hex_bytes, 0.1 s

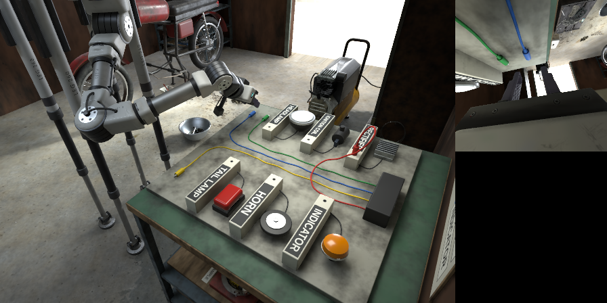R 49 485 905, 42 70 57, -80 0 60, 40. Base. Camera 558, -4 61 79, 100 6 0

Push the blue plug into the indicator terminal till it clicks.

8537FD85180A80D809A24800800800
